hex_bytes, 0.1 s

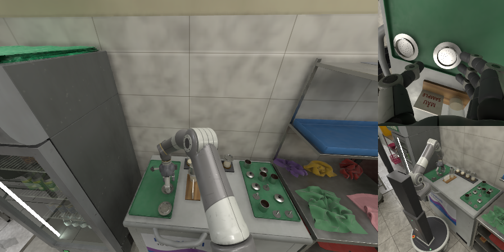R -136 833 585, 2 98 -19, -9 19 98, 80, tips 0 -53 176, 30 51 178, 0 51 178, -30 51 178. Base. Camera 902, 0 54 84, 100 0 0

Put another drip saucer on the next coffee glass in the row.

803822870800800800792800800800800800800800800800800800800800800800
